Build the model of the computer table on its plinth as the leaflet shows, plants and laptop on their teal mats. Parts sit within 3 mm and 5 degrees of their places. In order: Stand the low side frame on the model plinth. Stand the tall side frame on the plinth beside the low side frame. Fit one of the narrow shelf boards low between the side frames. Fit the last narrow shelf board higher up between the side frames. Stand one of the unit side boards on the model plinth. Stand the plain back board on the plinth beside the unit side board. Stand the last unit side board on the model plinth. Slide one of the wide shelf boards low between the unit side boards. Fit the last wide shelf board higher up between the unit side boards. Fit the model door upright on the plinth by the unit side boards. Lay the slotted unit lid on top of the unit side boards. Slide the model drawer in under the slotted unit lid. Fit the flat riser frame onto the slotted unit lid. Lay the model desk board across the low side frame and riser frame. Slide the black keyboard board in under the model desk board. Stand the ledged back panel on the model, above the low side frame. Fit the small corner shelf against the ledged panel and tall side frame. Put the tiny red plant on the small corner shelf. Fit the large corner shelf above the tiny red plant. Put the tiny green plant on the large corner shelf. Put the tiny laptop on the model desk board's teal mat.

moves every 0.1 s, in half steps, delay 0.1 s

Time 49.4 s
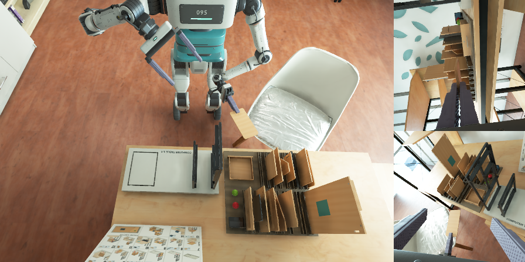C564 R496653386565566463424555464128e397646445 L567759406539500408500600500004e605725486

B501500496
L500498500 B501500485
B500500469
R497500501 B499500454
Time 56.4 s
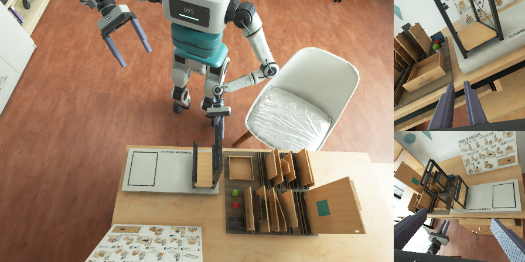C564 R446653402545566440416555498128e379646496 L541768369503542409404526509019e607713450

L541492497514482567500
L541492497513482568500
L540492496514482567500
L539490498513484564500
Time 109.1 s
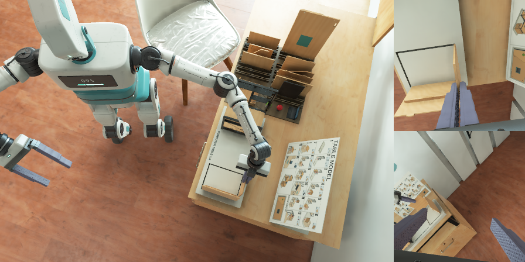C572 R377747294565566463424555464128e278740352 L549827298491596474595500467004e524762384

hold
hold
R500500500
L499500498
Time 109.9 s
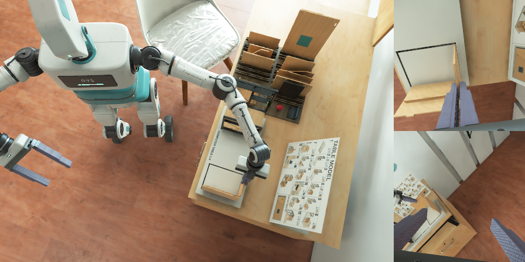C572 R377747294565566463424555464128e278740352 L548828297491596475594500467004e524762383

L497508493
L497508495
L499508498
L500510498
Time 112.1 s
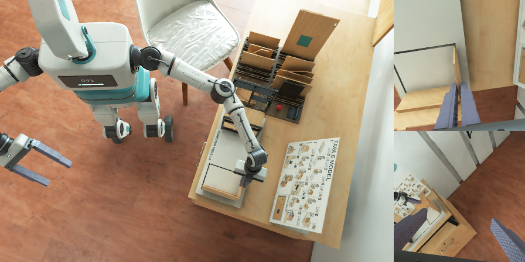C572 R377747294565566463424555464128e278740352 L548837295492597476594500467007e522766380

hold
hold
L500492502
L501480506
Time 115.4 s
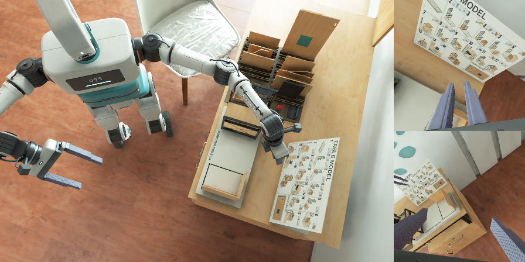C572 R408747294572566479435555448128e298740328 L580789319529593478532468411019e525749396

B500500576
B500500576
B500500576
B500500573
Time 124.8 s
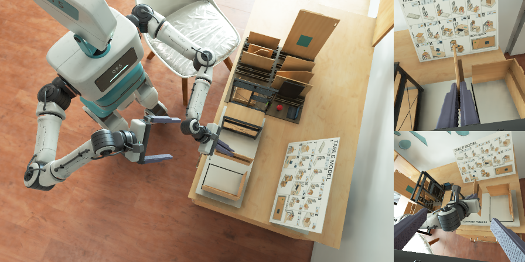C572 R476747325571566523475555420128e366740291 L534819326567571477466501406005e504768417

L485544474
L494520488
hold
hold
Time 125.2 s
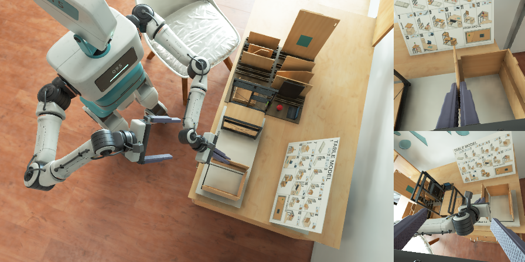C572 R476747325571566523475555420128e366740291 L531828321566571477467500406005e498773411

L500498500
hold
hold
hold
L500498498
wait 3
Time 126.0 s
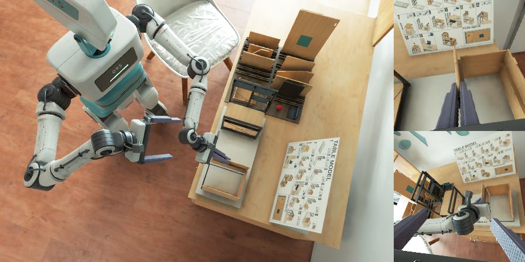C572 R476747325571566523475555420128e366740291 L531827321566571477467500406005e498773411

L500500500
L500502500
L499506498
L497508495
L497508495
L497508495
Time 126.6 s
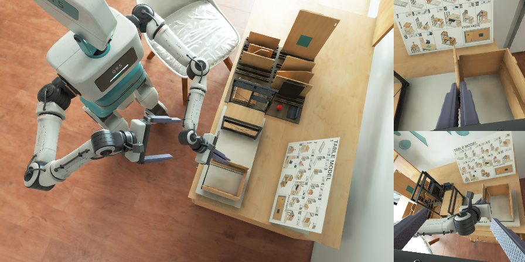C572 R476747325571566523475555420128e366740291 L531829320566571477467500406005e497773410

L499510498
L499510498
L499510498
L499510498
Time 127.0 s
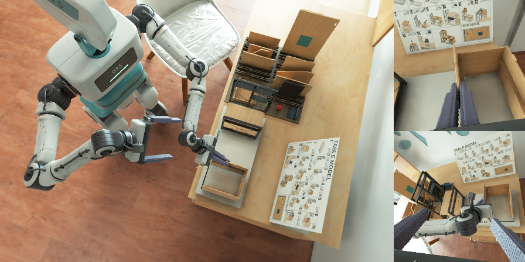C572 R476747325571566523475555420128e366740291 L531831319566571477467500406005e496774409

L498510500
L500510500
L502510500
L500510500
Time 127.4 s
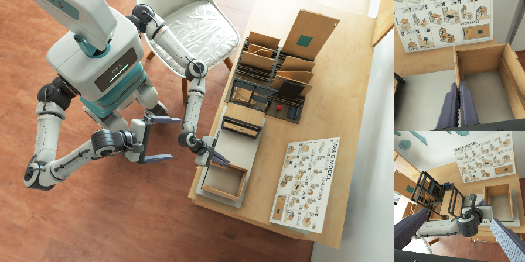C572 R476747325571566523475555420128e366740291 L531833319566571477467500406005e496775409

L500510500
L500510500
L500510500
L500510500
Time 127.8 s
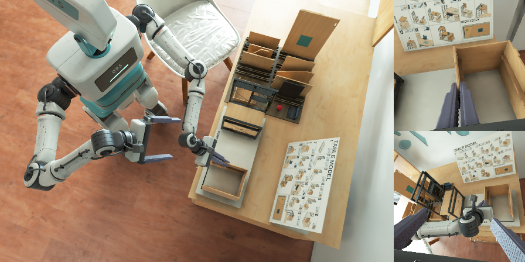C572 R476747325571566523475555420128e366740291 L531836319566571477467500406005e495776409

L500508500
L500506500
L500504500
hold
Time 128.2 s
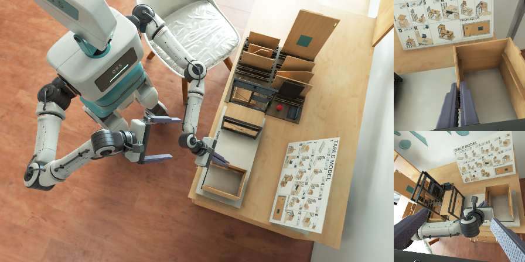C572 R476747325571566523475555420128e366740291 L531837319566571477467500406005e494777409

hold
hold
L500500500500498500510
L500500500500498500509
hold
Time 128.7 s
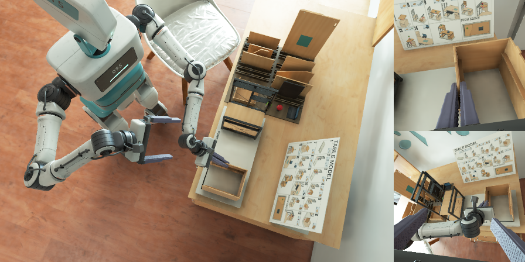C572 R476747325571566523475555420128e366740291 L531837319567571477467500405006e494777408

hold
hold
L500500500
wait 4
L491490504
L480478508
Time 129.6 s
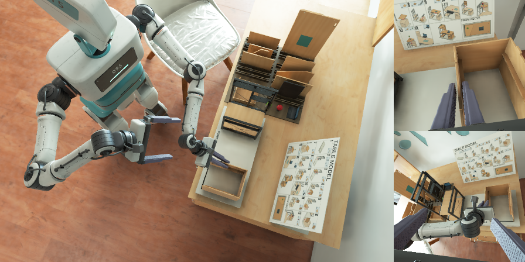C572 R476747325571566523475555420128e366740291 L530837319567571477468500405014e494777408

L466462513
L455452518500500500505
L453452526500502502500
L457462537501502504500
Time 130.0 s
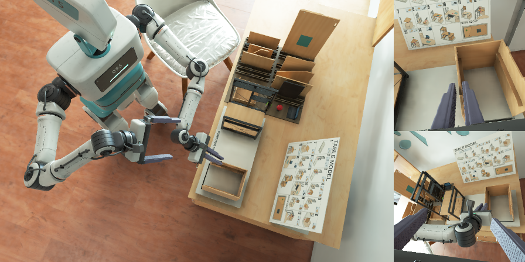C572 R476747325571566523475555420128e366740291 L522828322566571476467499406014e497775410

L468484558500504510500
L482508578496508516500e551504582
L496530598495510519500
L503544610495512521500
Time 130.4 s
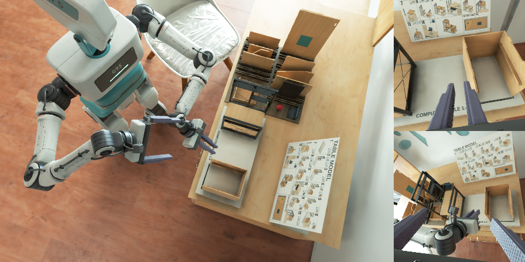C572 R476747325571566523475555420128e366740291 L516826337559576471462494408019e505775422

L504550614495512523500
L504548614495512523500
L504546614495512521500
L508544615494510517500
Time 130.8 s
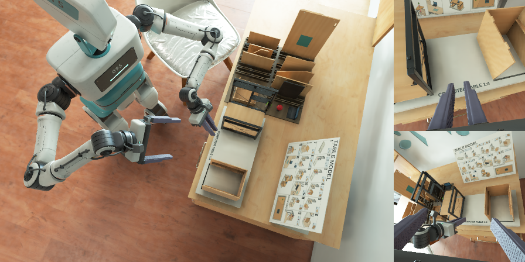C572 R476747325571566523475555420128e366740291 L517835359544582464456484411019e513777453

L519538613490504506500
L528532611487498493500
L536526609487492478500
L544522611484488470500
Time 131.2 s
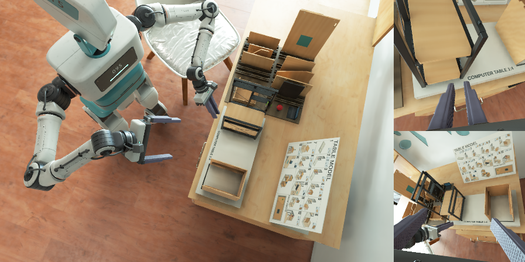C572 R476747325571566523475555420128e366740291 L522844387542579455454475415019e510774486

L546520611483486467500
L546518611481486467500
L546518611481486465500
L546516611484486463500
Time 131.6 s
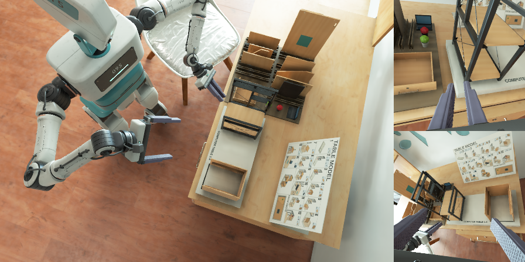C572 R476747325571566523475555420128e366740291 L530848409561562451457475413019e500768505

L543514608486486462500
L541514608487486458500
L538516609490486455500
L536514609495486452500e493558484
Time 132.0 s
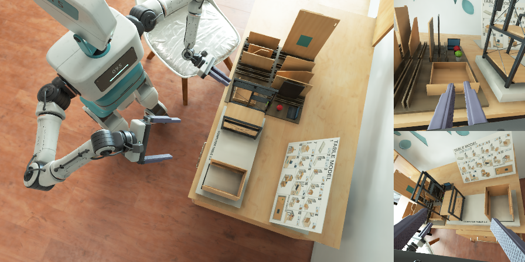C572 R476747325571566523475555420128e366740291 L541853437583532454459479411019e496768510

L532514608498486448500
L531514608498486448500
L528514603497486452500
L526512592498486456500
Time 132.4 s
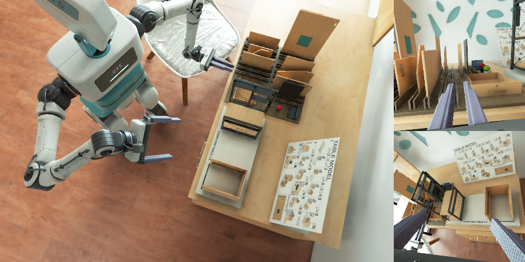C572 R476747325571566523475555420128e366740291 L547856462592497461461492408019e492783506

L520510572499486467500
L513508552499488477500
L508504528499492487500
hold
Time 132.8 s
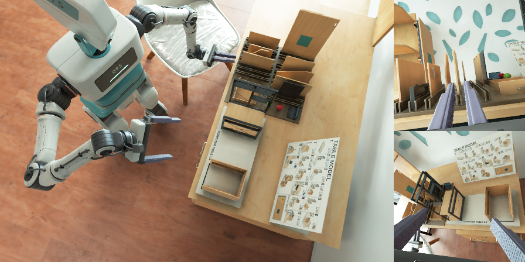C572 R476747325571566523475555420128e366740291 L551858476591475468466499406019e485799500

hold
hold
L502500500
hold
L502500500
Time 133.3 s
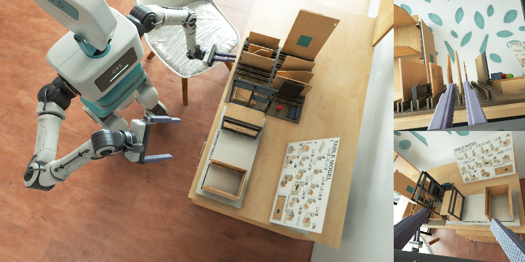C572 R476747325571566523475555420128e366740291 L551858476592475469468499405019e484800499

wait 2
L513498495
L527494490500500498500
L538488486
L545488484502502500500
